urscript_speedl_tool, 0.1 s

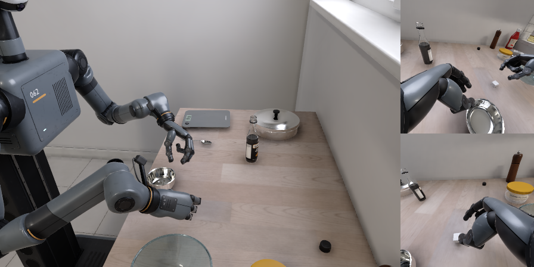R -67 584 613, 11 75 65, 97 7 -25, 19, tips 17 22 123, 26 72 124, 6 44 74, -13 41 66. L -102 574 816, -15 71 -68, -99 -9 12, 24, tips 17 -28 123, 25 -68 124, 6 -67 124, -13 -40 66. Camera 660, -2 51 86, 100 4 0

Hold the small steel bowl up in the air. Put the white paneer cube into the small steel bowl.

speedl(in_tool([-0.038, -0.012, 0.159, 0.00, 0.00, 0.00]), a=5) # right
rq_move(196) # right
set_thumb([0.000, 0.000, 0.000]) # right
set_index([0.000, 0.000, 0.000]) # right
set_middle([0.000, 0.000, 0.000]) # right
set_ring([0.000, 0.000, 0.000]) # right
speedl(in_tool([-0.024, 0.005, 0.143, 0.00, 0.00, 0.00]), a=5) # left
rq_move(186) # left
set_thumb([0.000, 0.000, 0.000]) # left
set_index([0.000, 0.000, 0.000]) # left
set_middle([0.000, 0.000, 0.000]) # left
set_ring([0.000, 0.000, 0.000]) # left
